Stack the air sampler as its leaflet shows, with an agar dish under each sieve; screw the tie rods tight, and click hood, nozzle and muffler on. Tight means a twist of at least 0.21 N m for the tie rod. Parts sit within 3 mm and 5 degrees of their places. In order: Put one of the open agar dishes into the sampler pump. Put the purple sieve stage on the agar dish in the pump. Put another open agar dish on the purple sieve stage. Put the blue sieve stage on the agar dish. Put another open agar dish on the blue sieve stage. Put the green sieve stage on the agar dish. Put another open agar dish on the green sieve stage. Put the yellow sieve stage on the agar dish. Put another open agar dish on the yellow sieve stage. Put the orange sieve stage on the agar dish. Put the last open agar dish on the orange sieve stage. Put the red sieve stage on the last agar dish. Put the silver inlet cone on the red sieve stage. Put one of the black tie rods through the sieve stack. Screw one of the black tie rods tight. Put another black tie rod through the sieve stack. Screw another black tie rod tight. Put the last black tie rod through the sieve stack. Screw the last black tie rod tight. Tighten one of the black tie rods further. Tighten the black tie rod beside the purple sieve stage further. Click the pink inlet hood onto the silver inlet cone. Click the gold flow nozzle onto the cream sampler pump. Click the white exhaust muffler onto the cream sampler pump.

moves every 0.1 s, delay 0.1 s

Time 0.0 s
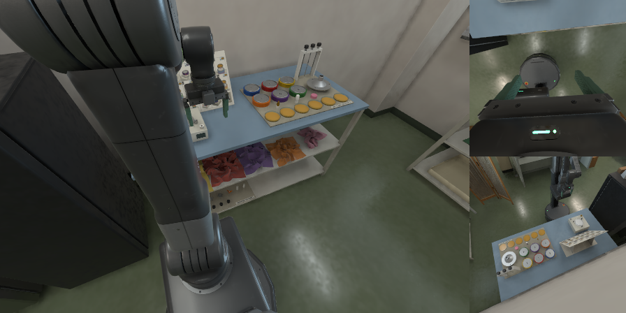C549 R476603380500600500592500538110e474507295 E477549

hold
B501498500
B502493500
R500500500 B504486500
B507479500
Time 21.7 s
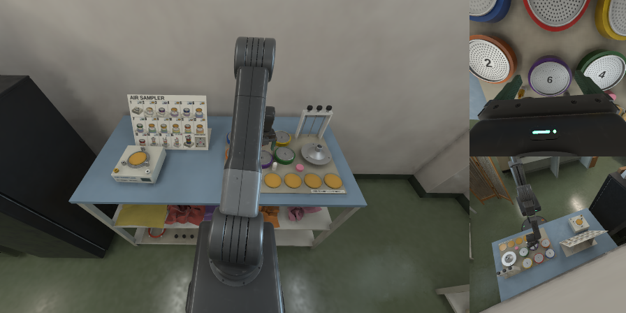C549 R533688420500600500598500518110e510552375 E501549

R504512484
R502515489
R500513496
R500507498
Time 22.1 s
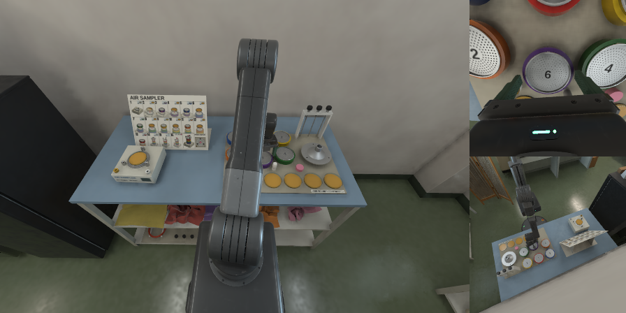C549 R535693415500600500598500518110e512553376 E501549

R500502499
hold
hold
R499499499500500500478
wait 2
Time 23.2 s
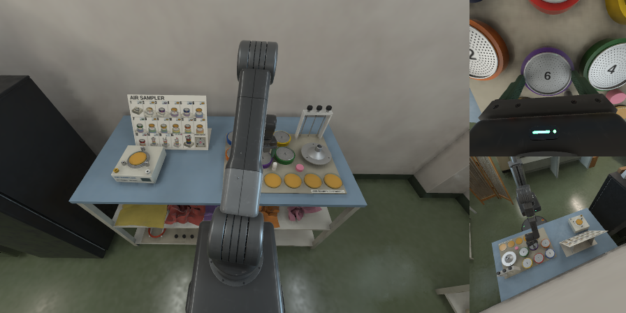C549 R535694415500600500598500518096e512554376 E501549

R498469499500498500500
R496456498500495500500
R492449499500494500500
R488447499500494500500
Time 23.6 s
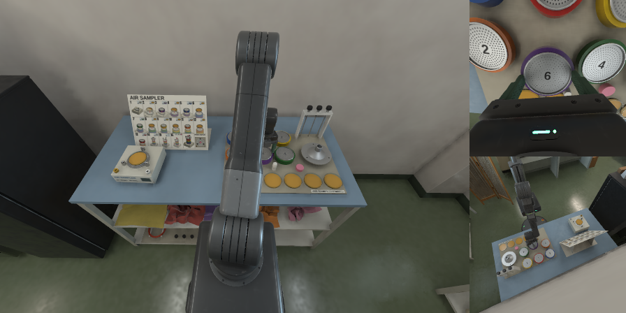C549 R534683415500600500598500522096e511546370 E501549

R481450498500494500500
R474454497500494500500
R465461497500494500500
R457469497500494500500
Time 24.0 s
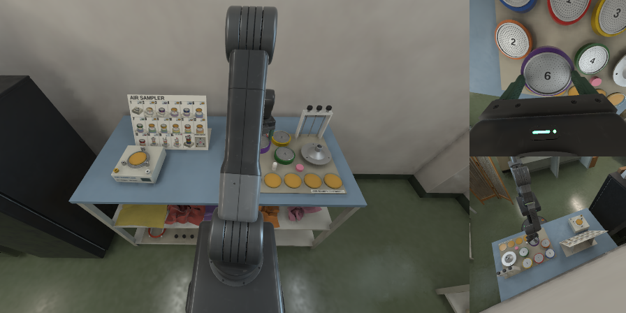C549 R526662415500600500595500530096e505533358 E501549

R452480497500494501500
R448491496500494501500
R447498496500494500500
R447503496500494500500
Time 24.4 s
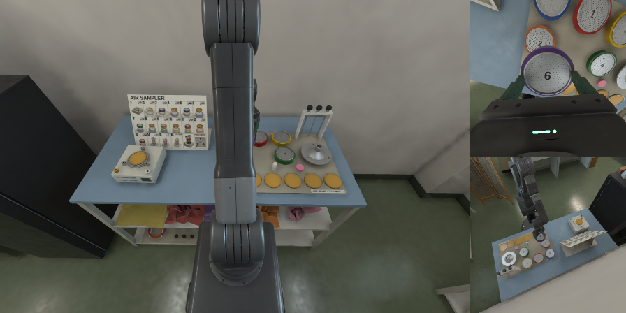C549 R507653414500600500592500539096e495527351 E501549

R447505496500494501500
R447506495500494501500
R447506495500494500500
R447506496500493500500
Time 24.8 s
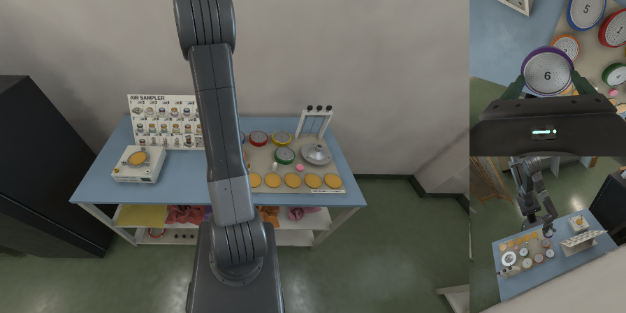C549 R484655412500600500588500547096e483528350 E501549

R447506496500493501500
R448506496500494501500
R448506496500494501500
R448506496501494501500
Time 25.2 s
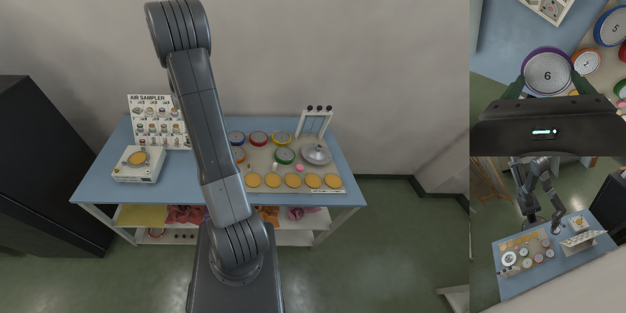C549 R461658411500600500583500555096e471531349 E501549

R448506496501494500500
R448505496500494500500
R448506496500494501500
R448506496500494501500
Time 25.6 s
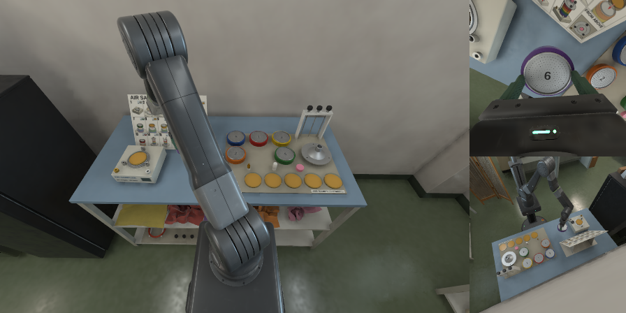C549 R438661409501600500578499563096e459535349 E501549

R448505496500494500500
R448505496500493500500
R448505496500493501500
R449506496500494501500
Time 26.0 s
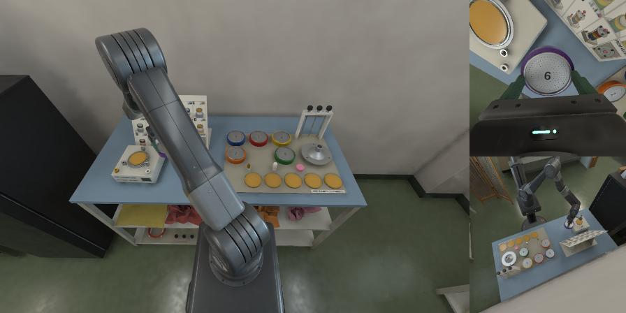C549 R415664408501600500572500570096e446542348 E501549

R448506496500494501500
R448506496500494501500
R450506496500494500500
R453508496501494500500
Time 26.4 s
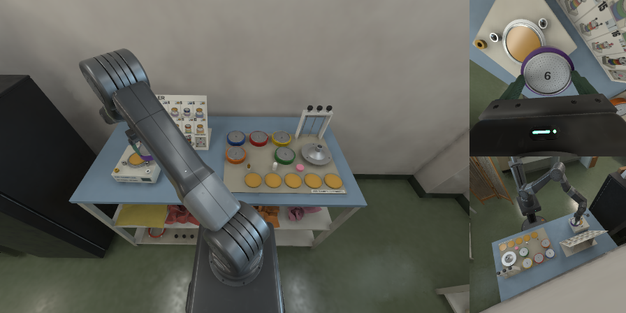C549 R392668407500600500565500576096e435552347 E501549

R463511496501496501500
R478513497500498501500
R491510499
R498504500
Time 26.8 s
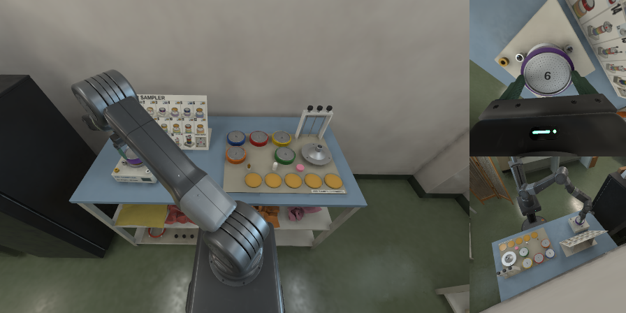C549 R377673405500600500560500580096e426562346 E501549

hold
hold
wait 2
R502498499
hold
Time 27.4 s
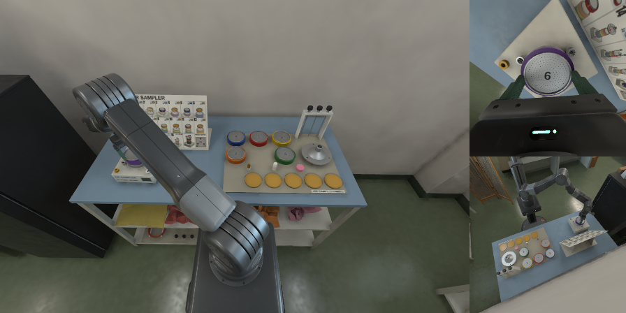C549 R376674405500600500560500580096e425563347 E501549

R502498499
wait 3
R501499499
R501501498
R501503498
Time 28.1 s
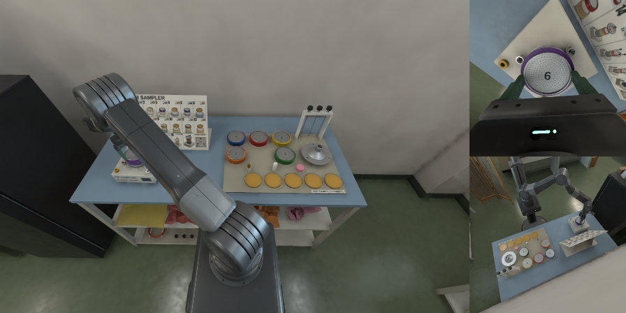C549 R376674405500600500560500580096e425563347 E501549

R501504499
R501504500
R501503499
R501503499
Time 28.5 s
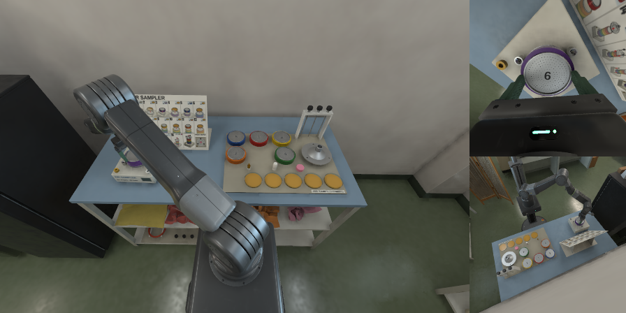C549 R376677405500600500560500580096e425564347 E501549

R501504499
R501503499
hold
hold
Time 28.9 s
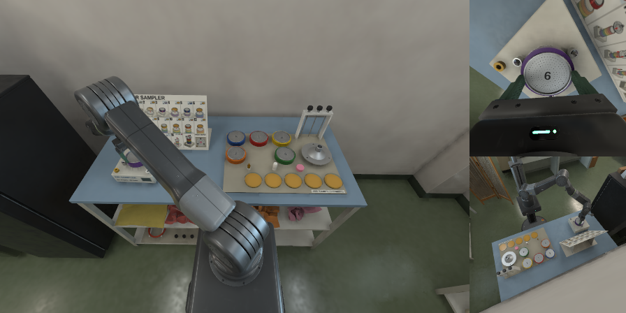C549 R376679405500600500560500580096e424565347 E501549

R501499499500500500514
R500499499500500500509
hold
R501499499
hold
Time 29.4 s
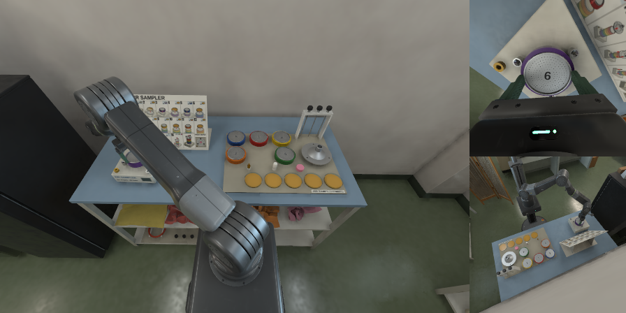C549 R376679405500600500560500580102e424565347 E501549

hold
hold
hold
R504490499
R511482498
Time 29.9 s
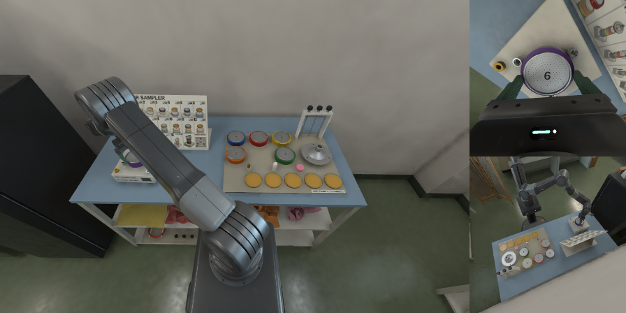C549 R376679405500600500560500580105e424565347 E501549

R527484495
R542493492500501500500
R550499492500502500500
R552502492500502500500
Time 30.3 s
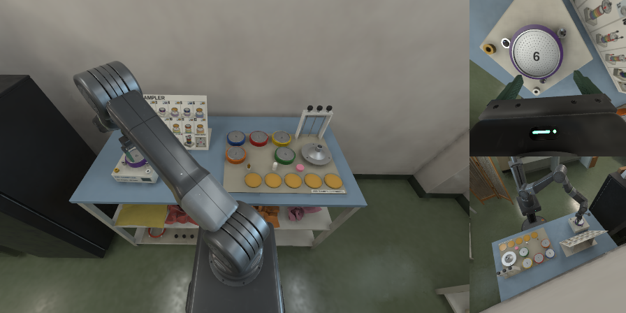C549 R389674403500600500561500579105e430556346 E501549

R552503491500502500500
R552503491
R552503491500501500500
R553504491500502499500
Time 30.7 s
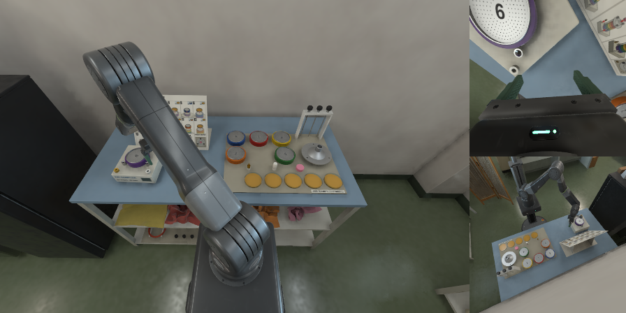C549 R411676400499600500563500578105e440547347 E501549

R553504491500502499500
R552503491500502500500
R552503491
R552503491500501500500
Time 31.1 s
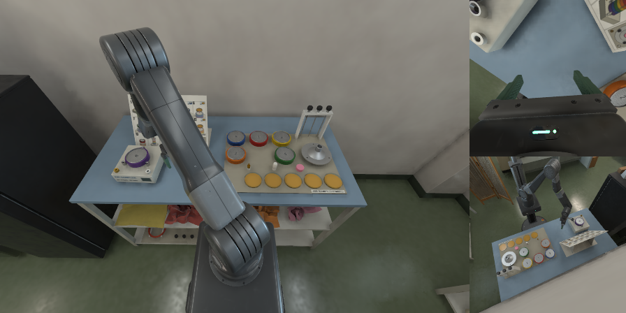C549 R433678396499600500565500576105e449541349 E501549

R552504491500502499500
R552504492
R553504492500502500500
R553504491500502500500
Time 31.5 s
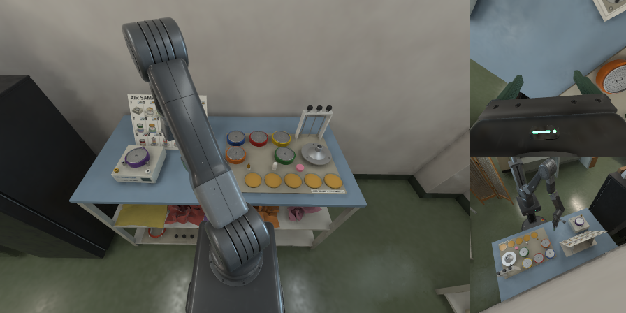C549 R456680393500600500566500575105e459538352 E501549

R552503491
R552503491500501499500
R552504491500502499500
R552504491500502500500
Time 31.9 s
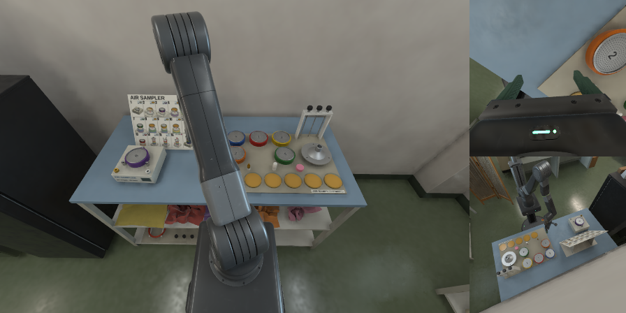C549 R478681390500600500568500573105e471536357 E501549

R552504491501502500500
R553504491
R552505491500502499500
R551506492
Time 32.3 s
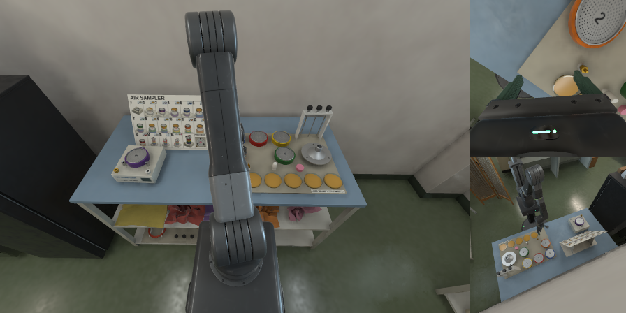C549 R500684386499600500570500572105e486536361 E501549

R547511492500502499500
R541515492
R527518495
R514516497
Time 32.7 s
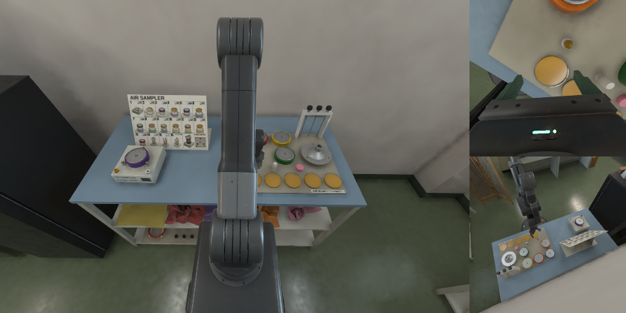C549 R519689383500600500572500570105e501540366 E501549

R504510499
R500503499
hold
R500499499500501500500
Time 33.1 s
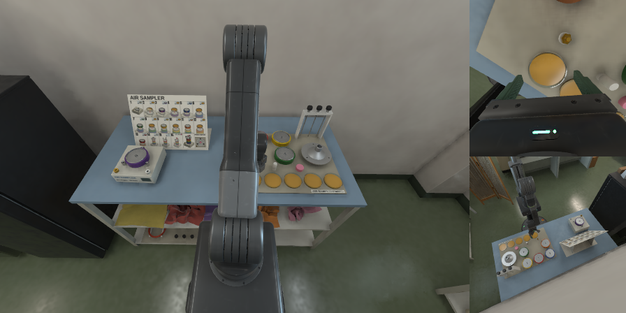C549 R521693383500600500571500570105e504544370 E501549

hold
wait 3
R499500500
hold
hold
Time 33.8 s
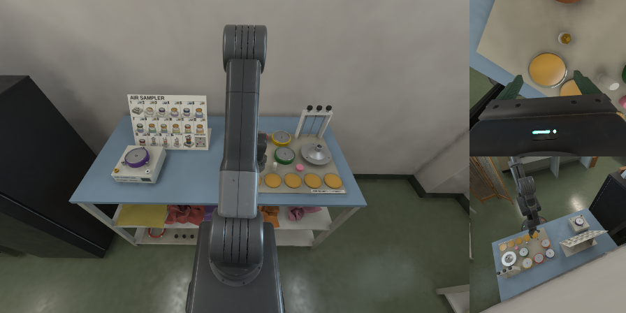C549 R521693383500600500572500569105e504544370 E501549

R499499499
hold
hold
R500507499
R500513499
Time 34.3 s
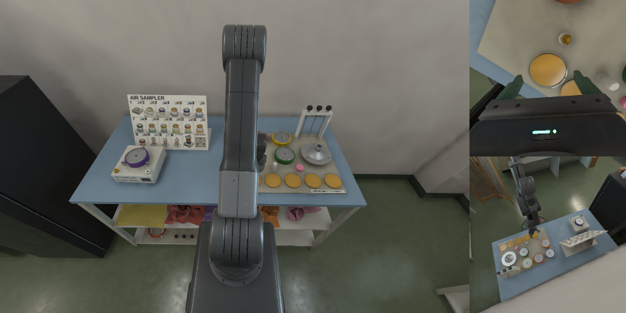C549 R520693383500600500572500569105e503544370 E501549

R500515499
R500513498
R500508498
hold
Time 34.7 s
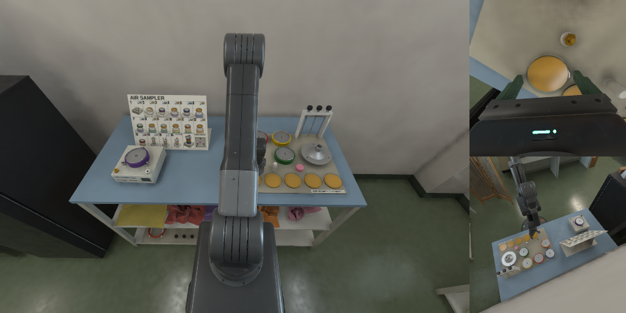C549 R520699383500600500572500569105e504549374 E501549

hold
R500499499500500500477
hold
hold
hold
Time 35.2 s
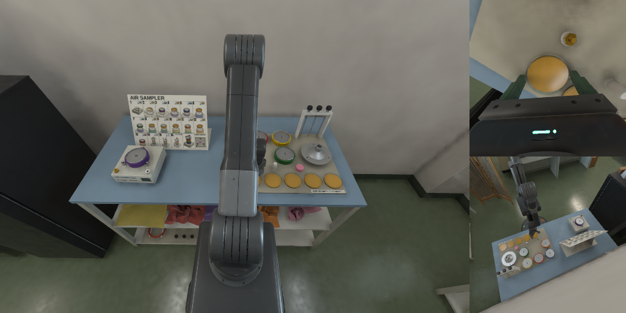C549 R521699383500600500572500569087e504550374 E501549

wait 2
R499498500500500500495
R494491500
R487483501500499500500
R473481503
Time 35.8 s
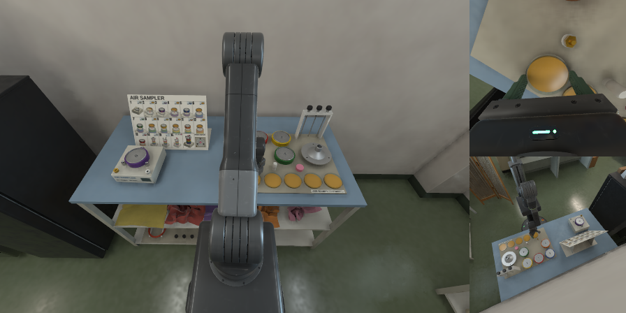C549 R519697383500600500572500569086e503549373 E501549

R460484506500499500500
R451487507500498500500
R449489507
R449490507500498501500
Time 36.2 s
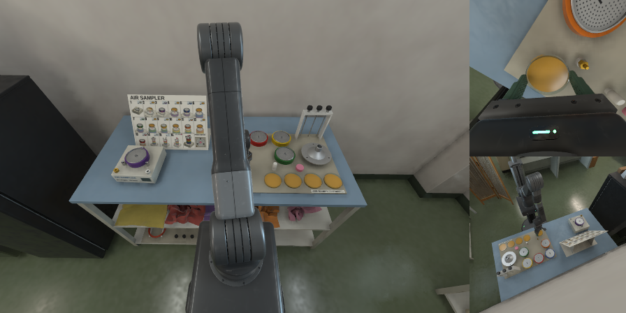C549 R501691386501600500570500571086e490543368 E501549

R449490508
R448489507500498501500
R448490507
R449490507500498500500
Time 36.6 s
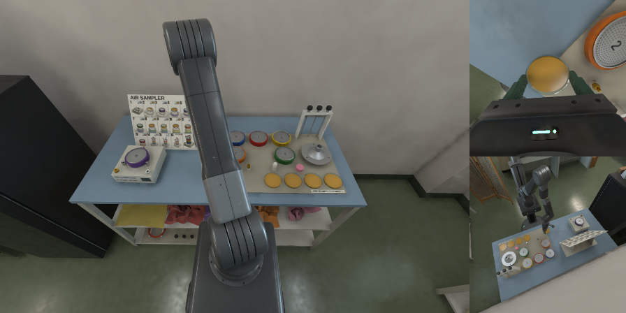C549 R479686389500600500568500573086e474540362 E501549

R450490507
R450489507500498501500
R449489507
R449489507500499501500
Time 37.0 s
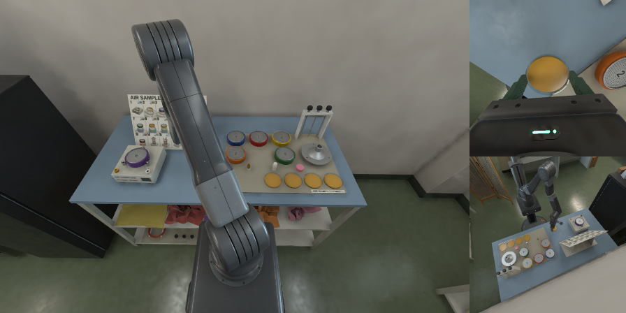C549 R457682393500600500567500575086e462539356 E501549

R450490507500498500500
R450490507
R449490507501498501500
R450489507
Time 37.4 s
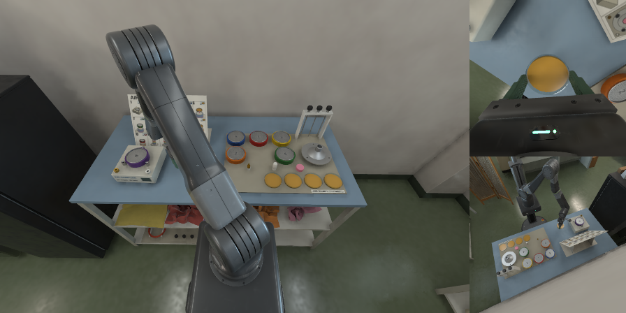C549 R435678396501600500565500576086e452540350 E501549

R450489507500498501500
R450489508
R450490507500498500500
R450490507
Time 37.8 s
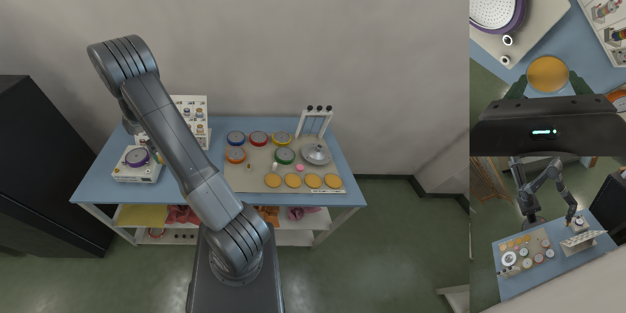C549 R413674400500600500563500577086e443544347 E501549

R449489507500498500500
R449489507
R450492507500499501500
R453498507500498501500
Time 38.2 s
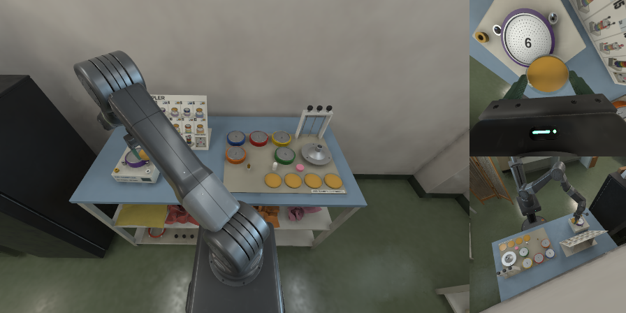C549 R391670403501600500561500579086e434551345 E501549

R458505506
R473511504
R488514501
R497509500
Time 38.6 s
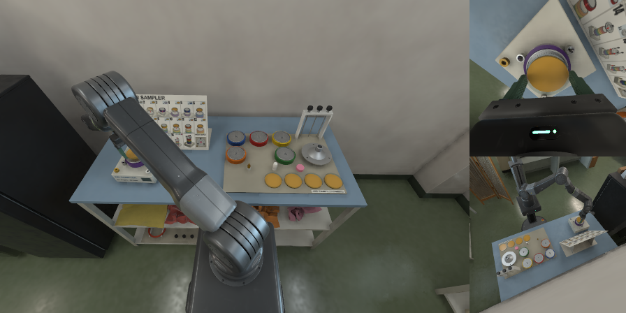C549 R376673405501600499560500580086e426562346 E501549

hold
hold
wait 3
R502499499
hold
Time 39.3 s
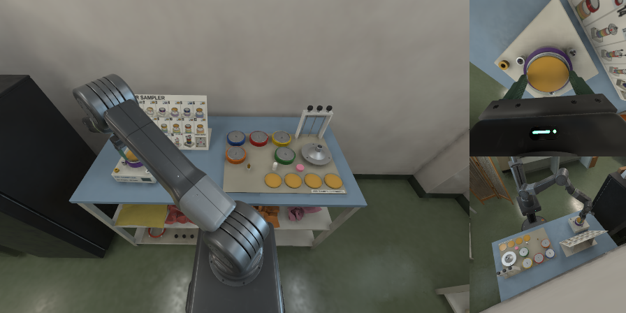C549 R375675405500600500560500580086e425564347 E501549

R502498499
hold
hold
R501500499
R501502499
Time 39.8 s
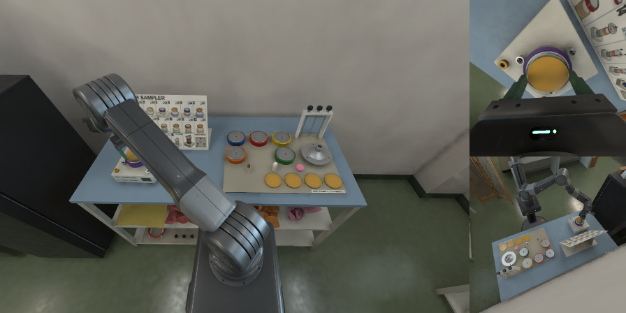C549 R376675405500600500560500580086e425563347 E501549

R501503499
R501504499
R501504499
R501503499
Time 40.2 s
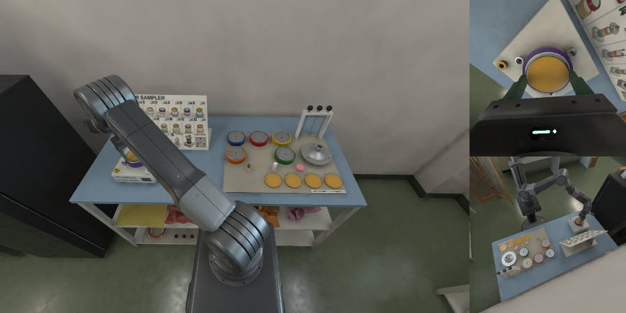C549 R376676405500600500560500580086e425564347 E501549

hold
hold
hold
R501499499501500500524
hold
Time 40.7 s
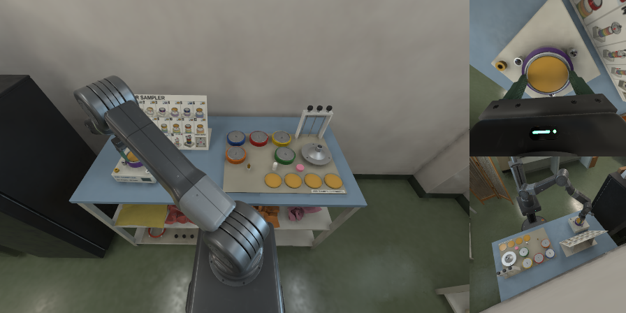C549 R376677405500600500560500580086e424565347 E501549

hold
hold
hold
hold
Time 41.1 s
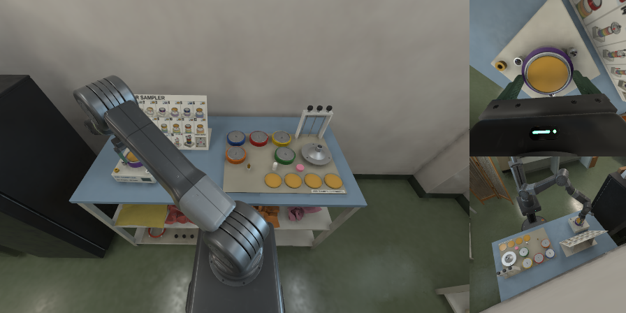C549 R376678405500600500560500580110e424565347 E501549

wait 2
R501487500
R504476501
R516467505
R530467510499499500500
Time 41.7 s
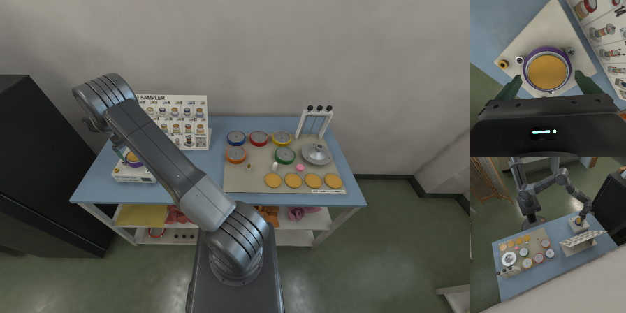C549 R376673406500600501560499580110e426562346 E501549

R541474515
R547485518
R550492519
R551495519
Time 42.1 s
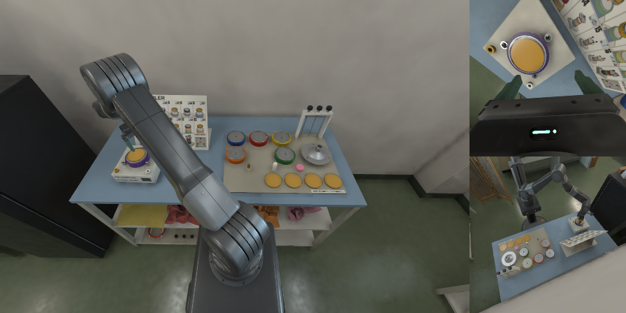C549 R392662412500600500559500580110e436552349 E501549

R552497519
R551497519501499500500
R551497519
R551497519
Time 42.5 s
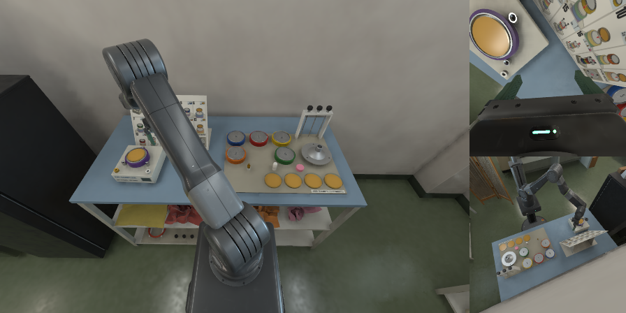C549 R414661421500600500559500581110e447547354 E501549

R551497520
R552498519
R552497519
R551497519
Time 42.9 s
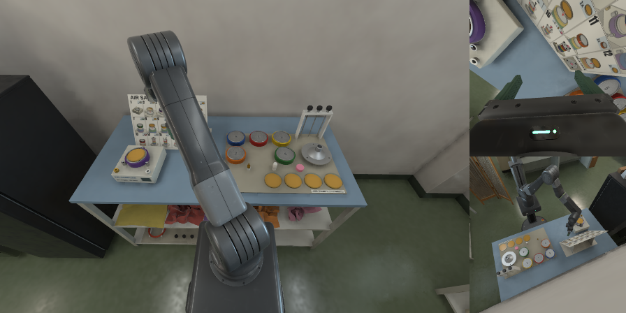C549 R435660429500600500559500581110e458545359 E501549

R551497519
R551497519500499499500
R551497520
R551498520
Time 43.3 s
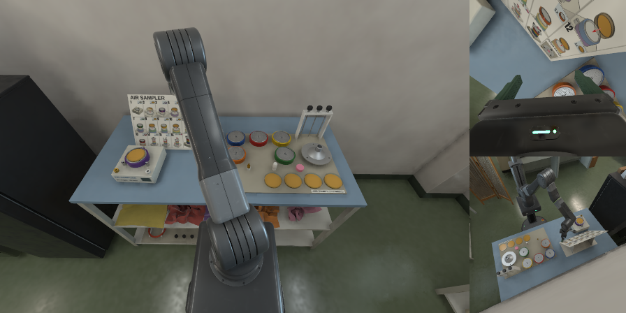C549 R457659438500600500558500581110e469545364 E501549

R551501519500500500500
R551504518
R549510519
R547517518
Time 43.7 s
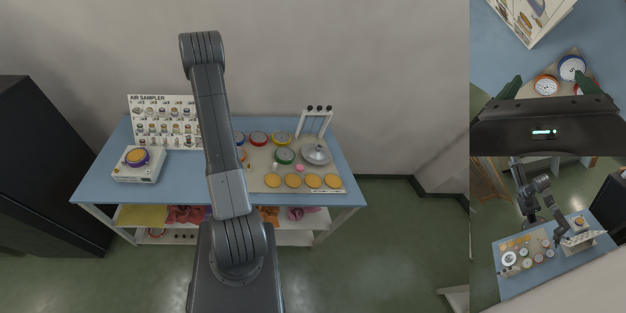C549 R479660447500600500558500582110e480548371 E501549

R541528515
R534536512501499500500
R524543509
R516544505
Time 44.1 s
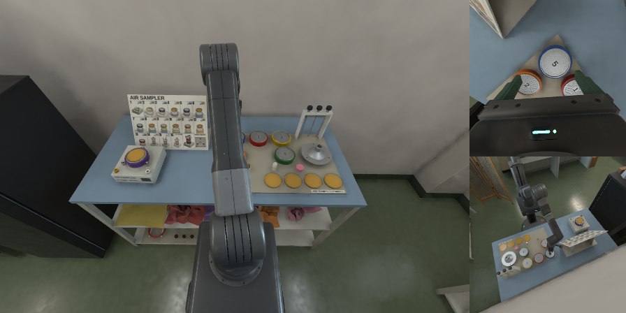C549 R496671454500600500557500582110e489558379 E501549

R507535502
R503523500
R501511499
hold
